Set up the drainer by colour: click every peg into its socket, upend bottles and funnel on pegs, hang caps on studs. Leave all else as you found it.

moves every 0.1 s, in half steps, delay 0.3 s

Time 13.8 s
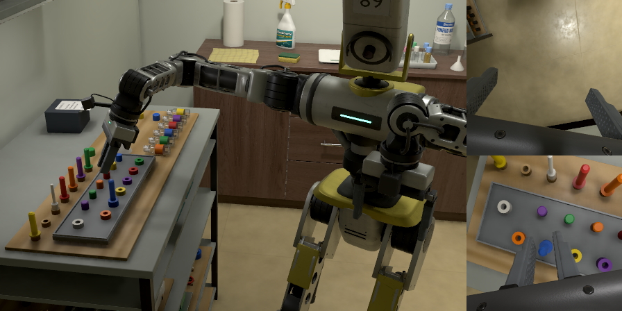C526 R424654538461591485464500593022e467616614 L571640458499600500583500444110e641601446

R423524526500510500500
R437518521500508502503
R455516515501506502500
R471510509500504502500
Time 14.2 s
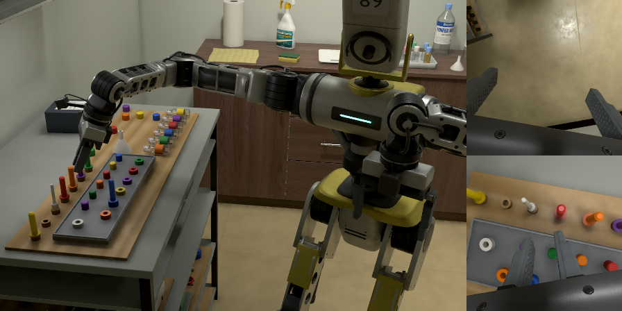C526 R405657544460591489473500596025e465616611 L571640458499600500583500444110e641601446

R486504505500502500500
hold
hold
hold
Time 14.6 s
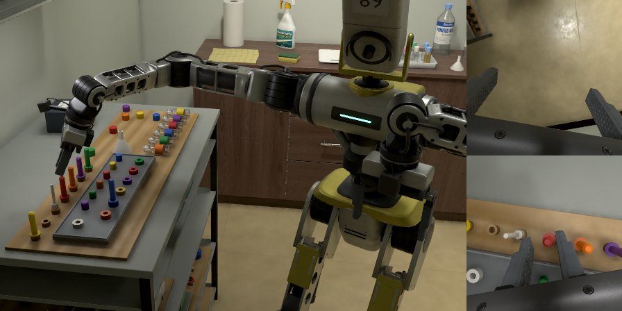C526 R395660547459591491477500597028e464614608 L571640458500600500583500444110e641601446

hold
R500518500
R500536498
R500550500
R500552500
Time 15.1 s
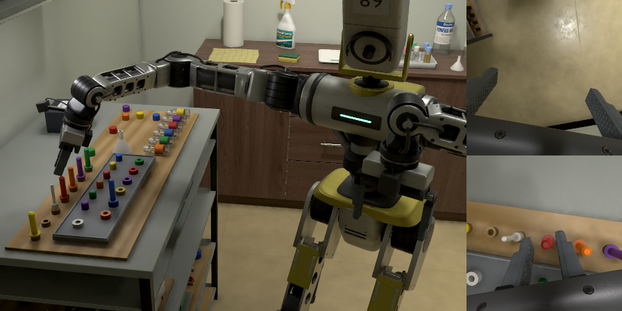C526 R394660548459591491478500598028e464614607 L571640458500600500583500444110e641601446

R500544500
R500530500
R500514500
R500504500
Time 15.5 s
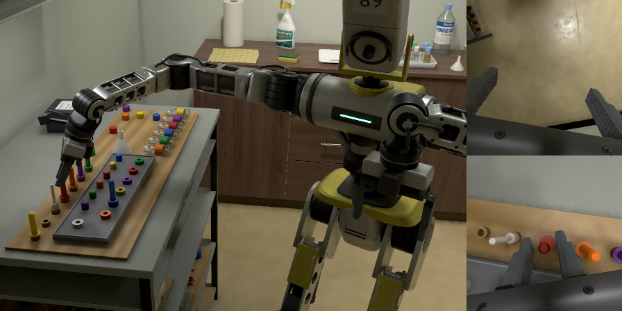C526 R394668548459591491478500598028e464616607 L571640458500600500583500444110e641601446

hold
hold
R500500500500500500472
hold
hold
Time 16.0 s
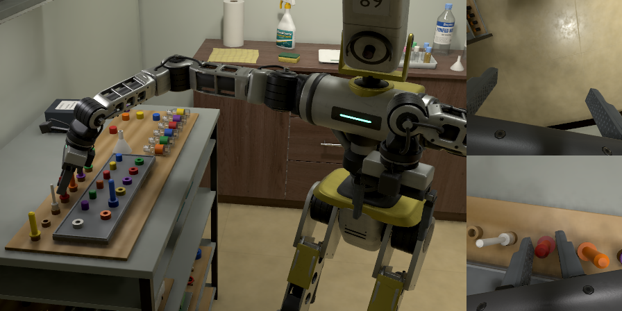C526 R394674548459591491478500598028e463617607 L571640458500600500583500444110e641601446

hold
R500490500
R500474498
R505456503
R512444509500502500500
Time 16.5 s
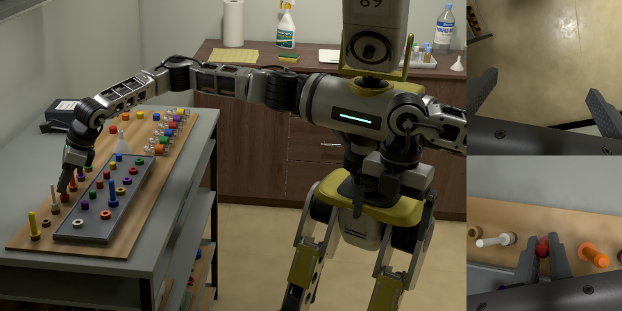C526 R394674548459591491478500598012e463617607 L571640458500600500583500444110e641601446

R527450523500506500500
R548468539500508500500
R565486553500510500500
R574496560500512500500
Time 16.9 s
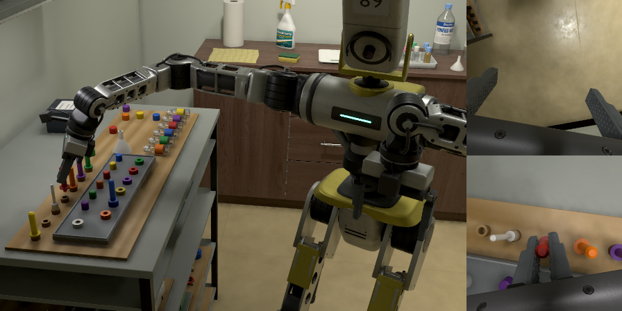C526 R395665549459591491478500598012e464616609 L571640458500600500583500444110e641601446

R577498563500514498500
R579500563500514498500e552534563
R577500563500512498500e554536557
R576500560500512498500e555532551
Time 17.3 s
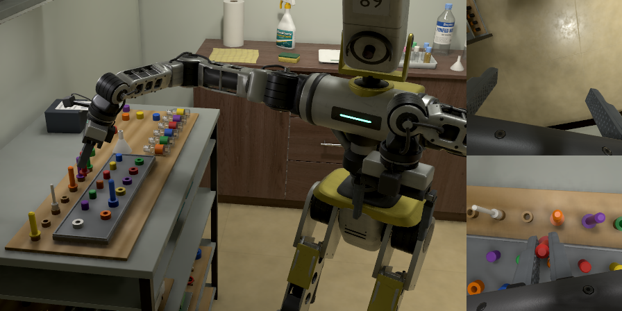C526 R407661559457590494486500599012e471619622 L571640458500600500583500444110e641601446

R567502554500512498500e553524544
R553506542500510500500e547522535
R536514530
R517520515500502498500
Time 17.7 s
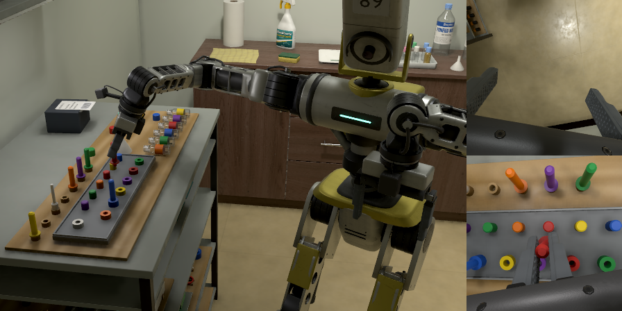C526 R424660572457590498495500600012e483626634 L571640458500600500583500444110e641601446

R505520505
hold
hold
hold
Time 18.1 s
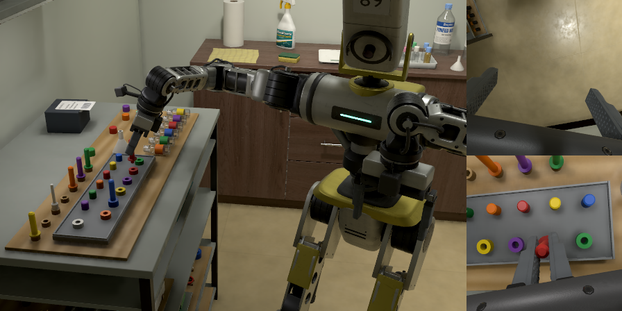C526 R432663579457590500500500600012e491630640 L571640458500600500583500444110e641600446

R500510500
R500520500
R500522500
R500518500
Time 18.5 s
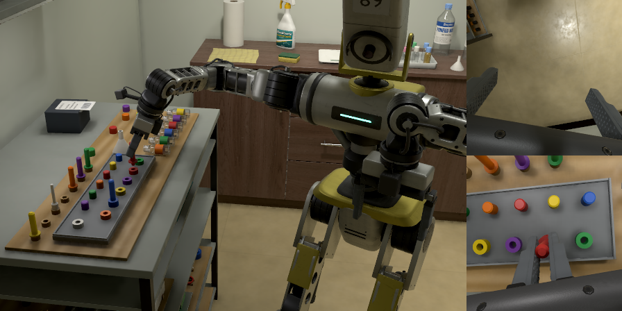C526 R432664579458591500500500600012e491630640 L571640458500600500583500444110e641600446

R498518500
R498524500
R498526500
R496528501
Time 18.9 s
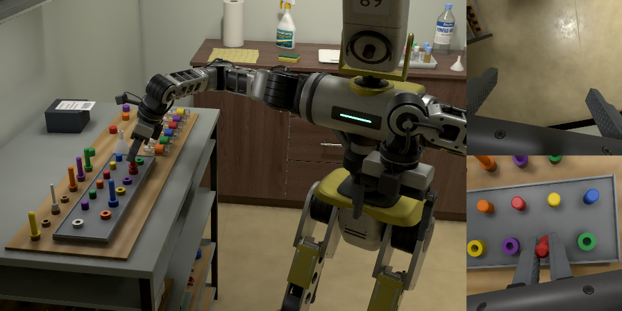C526 R432668579458591500500500600012e492629641 L571640458499600500583500444110e641600446

hold
hold
hold
R498516500
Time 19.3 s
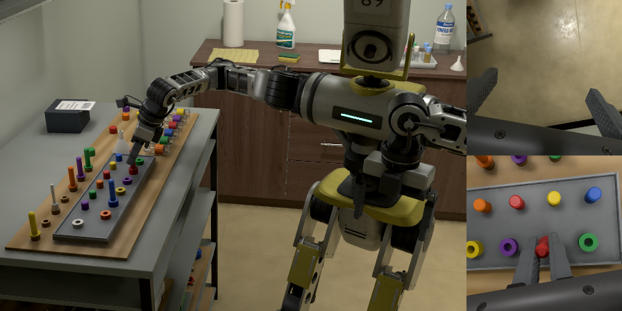C526 R432670579457590500500500600012e492629641 L572640458499600500583501444110e641600446

R500510500e502508500
R500504500
R500500500
R500498500
hold
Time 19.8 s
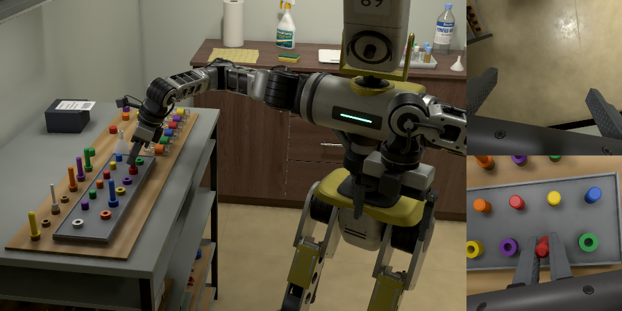C526 R432670579457590500500500600012e492630641 L571640458499600500583501444110e641601446

hold
R502498500500500500510
hold
hold
R500500500
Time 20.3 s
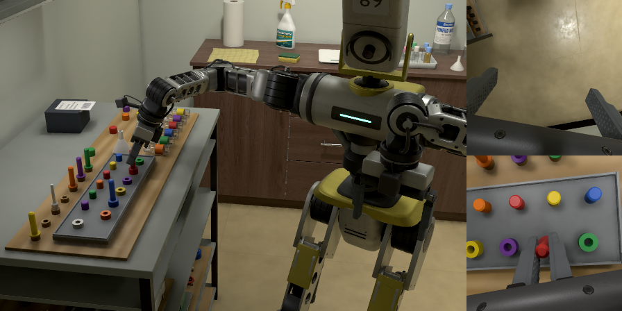C526 R432670579458591500500500600012e492630641 L571640458500600500583500444110e641600446

hold
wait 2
R500482500
R498462500
R489448501500502500500
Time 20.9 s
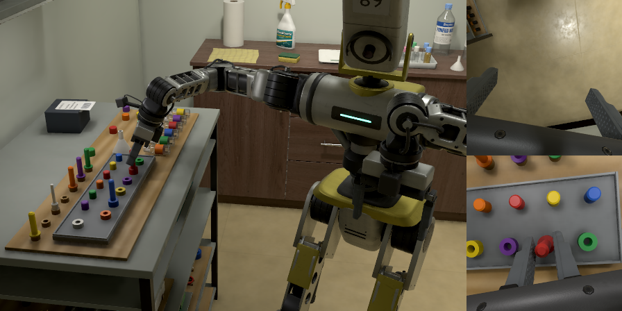C526 R432669579458591500500500600022e492630641 L571640458500600500583500444110e641600446

R476446506500502500503
R449466516500504500500e477498484
R424490522500504500500
R410504529500506500500
